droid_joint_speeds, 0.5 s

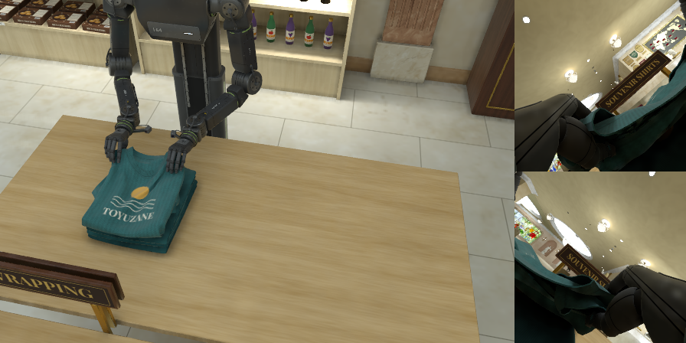R joints -2 13 -29 95 -84 -25 94, 537 -98 916, 78 6 -62, 62 5 79, 5, tips 13 26 105, 18 45 106, 2 44 106, -11 40 103, -23 40 92. L joints -2 12 -27 94 -84 -20 94, 542 93 915, 78 -10 -62, -61 8 -78, 7, tips 13 -24 105, 19 -44 106, 3 -43 107, -11 -41 103, -23 -40 92. Torso joints 835. Base. Camera 1599 589 2055, -69 -13 -71, -20 98 1

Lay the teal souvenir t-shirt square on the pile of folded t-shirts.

[-0.02, 0.05, -0.11, -0.09, -0.30, -0.13, 0.36, 1.00, 0.000, 0.000, 0.000, 0.000, 0.000, 0.000, 0.000, 0.000, 0.000, 0.000, 0.000, 0.000, 0.000, 0.000, 0.000, -0.02, 0.10, -0.13, -0.08, -0.40, -0.15, 0.49, 0.99, 0.000, 0.000, 0.000, 0.000, 0.000, 0.000, 0.000, 0.000, 0.000, 0.000, 0.000, 0.000, 0.000, 0.000, 0.000, 0.000, 0.000, 0.000, 0.000]
